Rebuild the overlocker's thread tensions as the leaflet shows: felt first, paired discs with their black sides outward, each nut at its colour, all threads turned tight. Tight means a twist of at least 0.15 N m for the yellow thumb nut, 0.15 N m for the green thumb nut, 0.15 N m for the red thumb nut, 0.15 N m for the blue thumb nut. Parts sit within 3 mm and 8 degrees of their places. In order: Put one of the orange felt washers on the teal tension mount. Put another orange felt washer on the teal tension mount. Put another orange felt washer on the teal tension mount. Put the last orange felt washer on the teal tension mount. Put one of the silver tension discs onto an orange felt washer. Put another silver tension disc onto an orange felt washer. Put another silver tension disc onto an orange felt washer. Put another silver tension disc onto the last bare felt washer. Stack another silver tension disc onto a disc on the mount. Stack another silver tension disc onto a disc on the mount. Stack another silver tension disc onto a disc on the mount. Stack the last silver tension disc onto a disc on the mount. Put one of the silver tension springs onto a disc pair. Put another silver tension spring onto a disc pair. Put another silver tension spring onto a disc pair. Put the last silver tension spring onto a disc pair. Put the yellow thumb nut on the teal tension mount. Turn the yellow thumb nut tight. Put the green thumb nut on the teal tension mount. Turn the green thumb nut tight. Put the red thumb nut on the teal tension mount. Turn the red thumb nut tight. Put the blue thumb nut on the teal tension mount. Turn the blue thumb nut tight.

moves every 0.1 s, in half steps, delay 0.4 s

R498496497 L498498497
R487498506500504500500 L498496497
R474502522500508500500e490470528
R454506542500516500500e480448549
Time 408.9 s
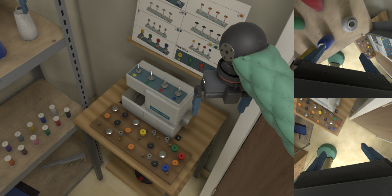C550 R553639357500600500600500508110e607625251 L400616428500600500600500508110e320580329

R434512560500522500500
R422516571502526499500
R420518574502526499500
R421518573503528501500e450426584
R421518573501528502500e443428588
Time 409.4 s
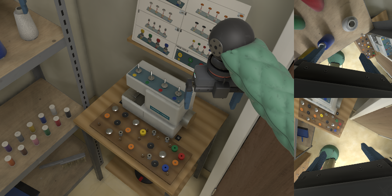C550 R546640363500600499600500500110e605620255 L400616428500600500600500508110e320580329

R423520572501528502500e440438587
R423522572503526501500e437448590
R423524572503528501500e439472596
R425526571503528501500e446508603
R430530568501526502500e449526601
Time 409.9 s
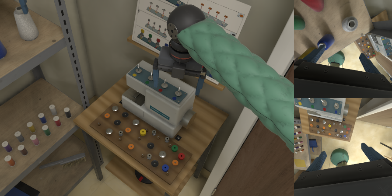C550 R526646383500600499597499476110e594601274 L400616428500600500600500508110e320580329

R433534566501524502500e444512592
R439536557503522501500e442498579
R449534543502520499500
R464532529502516499500
R478530517501512502500
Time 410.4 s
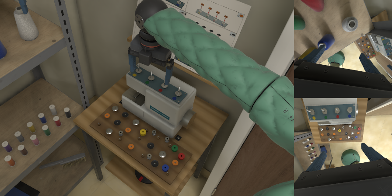C550 R507654402500600499589500453110e581596295 L400616428500600500600500508110e320580329

R490520507501508502500
R497510499
hold
hold
R496496498
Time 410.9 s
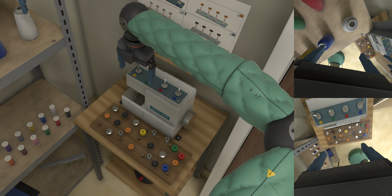C550 R498663412500600500581500441110e571596308 L400616428500600500600500508110e320579329

hold
hold
hold
hold
R497492495
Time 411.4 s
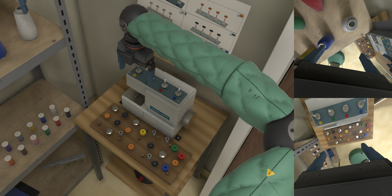C550 R497664412500600500580500440110e571597308 L400616428500600500600500508110e320579329

hold
hold
R499496496
hold
R498496497500500500460
R489510502500500500460
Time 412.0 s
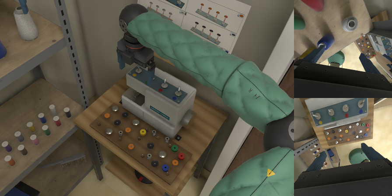C550 R497664411500600500580500440110e571597308 L400616428500600500600500508110e320579329

R477528508502500499460e473508535
R461556516502500499460e461512547
R445576522500500500460e451520561
R442592524500500500463e449532567
R440596525e445536570
R444594525e450550566
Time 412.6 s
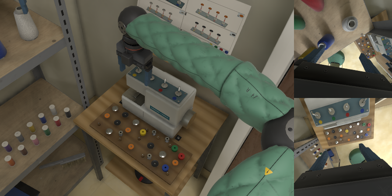C550 R496667412500600500580500440086e570597310 L400616427500600500600500508110e320579329

R446596524e456576567
R447596521
R449600521
R449602521e442554557
R454604518e441558556
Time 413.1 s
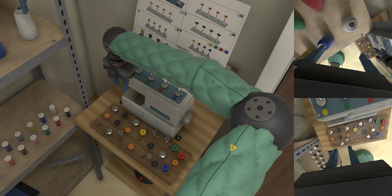C550 R483688418501600500580499440031e559603323 L400616428500600500600500508110e320579329

R461602516e443562552
R467602512e449568546
R477590508e455558537
R484578505
R491560501
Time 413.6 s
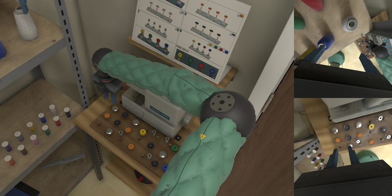C550 R469717425500600500580500440031e549617336 L400616428500600500600500508110e320579329

R494540499
R499524498
R499508498
hold
hold
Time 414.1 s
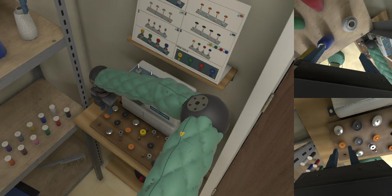C550 R463740428500600500580500440031e541629343 L400616428500600500600500508110e320579329

R499496498
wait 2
R500504500
R499512503
R498520501
R498520501e477526515
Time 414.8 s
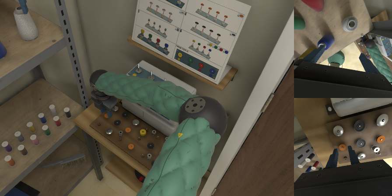C550 R463744428500600500580500440031e540631343 L400616428500600500600500508110e320579329

R499514498e478520514
hold
hold
hold
R499496498500500500497
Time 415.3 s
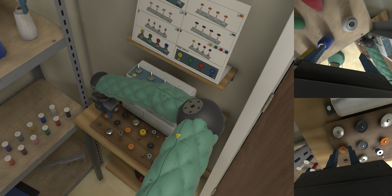C550 R463748428500600500580500440031e539634344 L400616428500600500600500508110e320579329

hold
hold
R499496498500500500497
hold
R499496498500500500497
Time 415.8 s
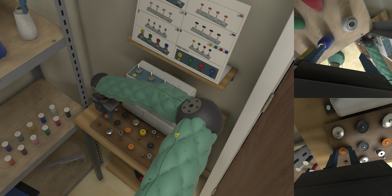C550 R463749428500600500580500440031e539634344 L400616428500600500600500508110e320579329

hold
R499496498500500500497
hold
hold
hold
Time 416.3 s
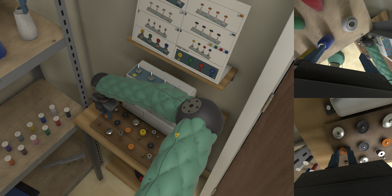C550 R463749429500600500580500440023e539634344 L400616428500600500600500508110e320579329

R498482497
R499462496
R502432496
R506406494e506464491
R510390493e508454487
R514386493e510456486
R519386497e513462484
R524390501e512466485
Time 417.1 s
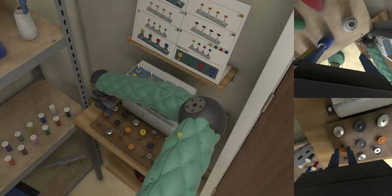C550 R464742428500600500580500440023e541631343 L400616428500600500600500508110e320579329

R529390505e510470486
R533392507e507472488
R540394514e505476489
R545400521e500478493
R551408531
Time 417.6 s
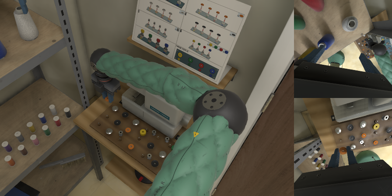C550 R468715428500600500580500440023e547617336 L400616427500600500600500508110e320579329

R559418538
R566436550
R568462556e475510521
R561490556
R549510549
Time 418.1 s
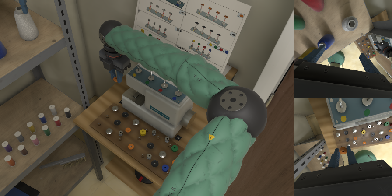C550 R479689433500600500580500440023e552608331 L400616427500600500600500508110e320579329

R533520536
R520520523
R509512511
R503504505
hold
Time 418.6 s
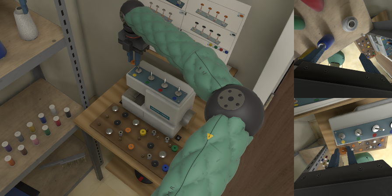C550 R495682447500600499580500440023e550609332 L400616428500600500600500508110e320579329

hold
hold
hold
R499500498
R500504500
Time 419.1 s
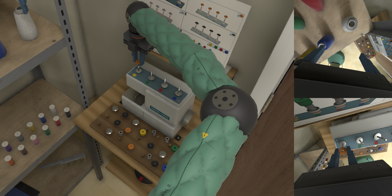C550 R498686450500600500580500440023e549612334 L400616428500600500600500508110e320579329

R500502500
hold
hold
hold
R501498497502500499494
R501500497
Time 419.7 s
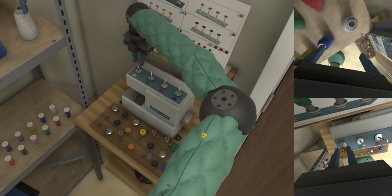C550 R498687451500600500580500440023e549612334 L400616428500600500600500508110e320579329

R501504497
R499508498
hold
R499504498
hold
hold
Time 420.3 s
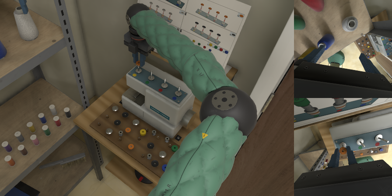C550 R499688451500600500580500440023e549613334 L400616428500600500600500508110e320579329

hold
hold
hold
R501506497e479510516
R499520498
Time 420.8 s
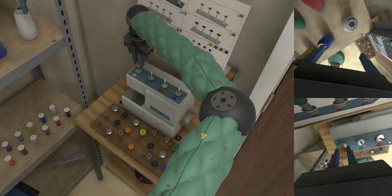C550 R499689451500600500580500440023e549614335 L400616428500600500600500508110e320579329

R499530498
R499532498
R499524498
R501516497
hold
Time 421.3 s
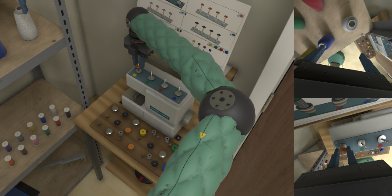C550 R499691451500600500580500440023e549613335 L400616427500600500600500508110e320579329

R499498498
hold
hold
R499496498500500500510
R499496498500500500509
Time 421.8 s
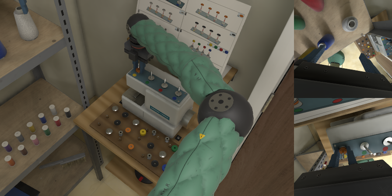C550 R499697451500600500580500440023e549617335 L400616428500600500600500508110e320579329

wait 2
R492490488
R482482473
R468476452e502490496
R454472427e513484487
R451478408e523484477
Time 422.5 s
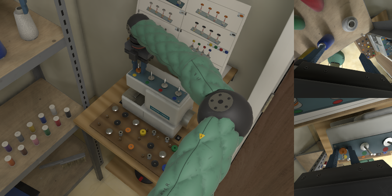C550 R499698451500600500580500440032e549617336 L400616428500600500600500508110e320579329

R456496397e528494477
R467520399e529506479
R478546404e528516481
R488568417
R496584433
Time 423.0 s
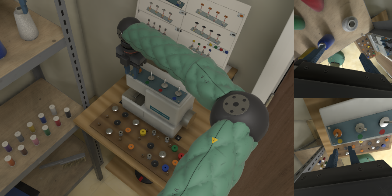C550 R491693437500600501580500440032e555611329 L400616427500600500600500508110e320579329

R502596448e509546506
R506602462e502544511
R507602474e498564518
R507600486e501580516
R506592491
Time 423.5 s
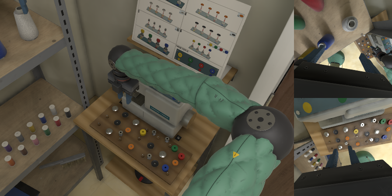C550 R486706415500600501580500440032e565614322 L400616428500600500600500508110e320579329

R505574497
R502560499
R499544498
R499524498
R499512498
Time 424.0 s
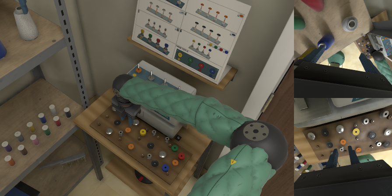C550 R488733410500600500580500440032e567628323 L400616428500600500600500508110e320580329

R499500498
hold
hold
hold
hold
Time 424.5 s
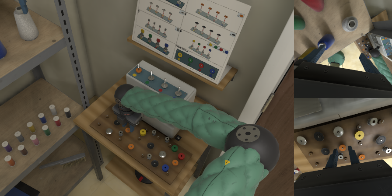C550 R488744410500600500580500440032e566634325 L400616428500600500600500508110e320580329

R499506498
R499516498e482510517
R499522498e480516520
R497518499
R499510498
R499504496
hold
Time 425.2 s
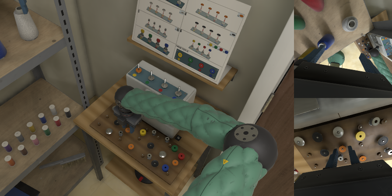C550 R488747410500600500580500440032e566634325 L400616428500600500600500508110e320580329

hold
R499496498500502500497
hold
R499496498500500500500
R498496497500500500497
hold
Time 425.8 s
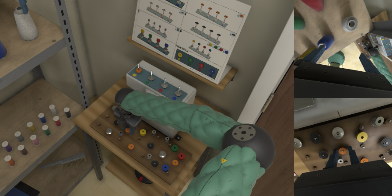C550 R488749410500600500580500440032e565635326 L400616428500600500600500508110e320579329

R499496498500500500497
hold
R499496498502500499497
hold
hold
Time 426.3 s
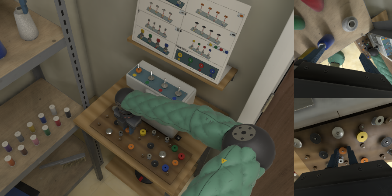C550 R488749410500600500580500440025e565635326 L400616428500600500600500508110e320579329

R499494498
R499476498
R498454497
R499422498e497476499
R499398498e499466496
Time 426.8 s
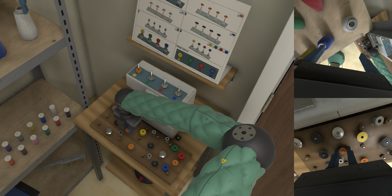C550 R488749410500600501580500440023e565635326 L400616428500600500600500508110e320579329

R501382502e502460492
R504384502e502462492
R507386510e496470498
R510388515e494470499
R516390521e491470501
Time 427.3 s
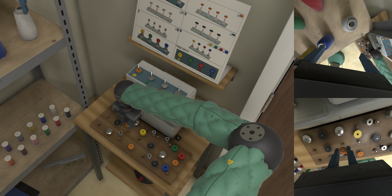C550 R488735410500600501580500440023e567629323 L400616428500600500600500508110e320580329

R520390527e489470502
R526392536e484474508
R533398543e480476513
R540414553e472482523
R546428563
